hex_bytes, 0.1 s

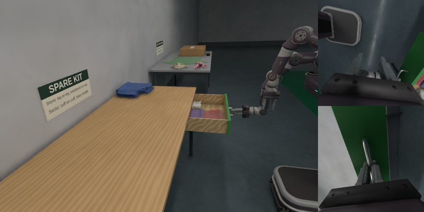R 567 689 1499, -97 10 24, 9 100 -2, 12. L 723 567 1277, 0 100 1, -97 0 24, 49. Base. Camera 1401, -2 38 93, 100 5 0

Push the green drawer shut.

800800800800800800FFF8007FB7FE8008008007A9839800800
